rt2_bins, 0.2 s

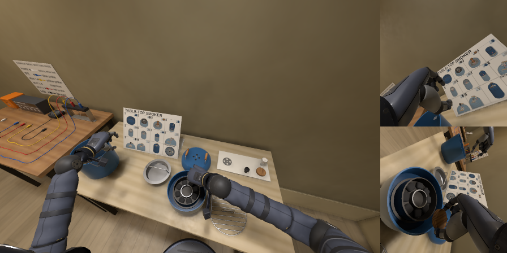R 427 1 140, 45 -14 -88, 29 96 0, 31, tips 15 15 124, 15 76 126, 6 45 63, -10 43 56, -22 42 51. L 521 436 261, 58 0 -82, -82 0 -58, 25, tips 15 -19 124, 15 -74 125, 6 -43 74, -10 -40 66, -21 -39 59. Base. Head 6 43. Camera 133 8 762, 73 7 -68, 10 -99 0

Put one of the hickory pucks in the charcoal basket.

0 109 155 122 128 128 144 212 128 128 128 128 128 128 128 128 128 128 128 128 128 128 128 128 128 128 128 128 128 189 128 128 128 128 128 128 128 128 128 128 128 128 128 128 128 128 128 128 128 128
